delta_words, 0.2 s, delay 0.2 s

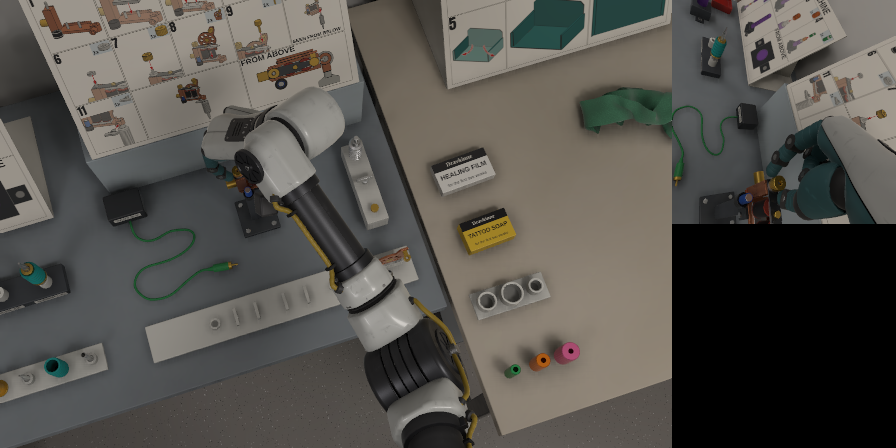R -139 1106 420, 0 100 0, -96 0 30, 0, tips 3 38 124, 27 56 125, 7 45 69, -10 41 63, -22 41 56. Base. Camera 1327, 0 96 29, 100 0 0

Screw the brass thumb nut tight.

R right 0 tipaway 0t510506499i495493499m500500500r500500499l500500500 B500500500
